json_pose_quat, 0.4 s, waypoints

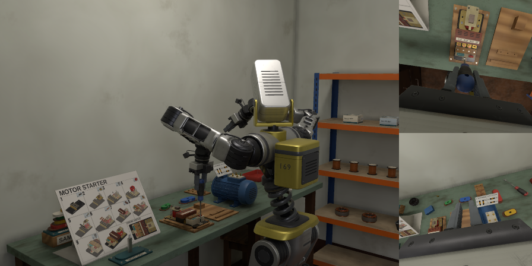R 484 -291 420, 79 0 -62, 0 -100 0, 17. L 409 15 195, 11 -1 -99, -6 -100 0, 32. Base. Camera -831 1449 717, 65 -75 -14, -76 -65 0
{"right": {"position": [0.484, -0.291, 0.420], "rotation": [0.000, -0.900, 0.002, -0.436], "gripper": 0.017}, "left": {"position": [0.409, 0.015, 0.195], "rotation": [0.003, 0.998, -0.031, 0.053], "gripper": 0.032}, "base": [0.000, 0.000, 0.000]}

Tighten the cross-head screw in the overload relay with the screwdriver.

{"right": {"position": [0.484, -0.290, 0.420], "rotation": [-0.001, -0.900, 0.003, -0.435]}, "left": {"position": [0.409, 0.017, 0.193], "rotation": [-0.021, 0.927, 0.371, 0.048], "gripper": 0.023}, "base": [0.001, 0.000, 0.000]}
